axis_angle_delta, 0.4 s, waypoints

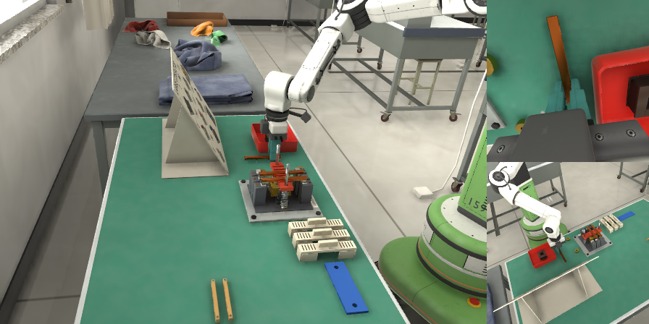R 723 -306 16, 0 0 -100, -37 -93 0, 11. Base. Camera 1410 636 639, -46 -74 -49, -86 50 4

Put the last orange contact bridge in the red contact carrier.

position: 0.6 1.6 7.1; gripper: 0.0
base: 0.0 0.0 0.0
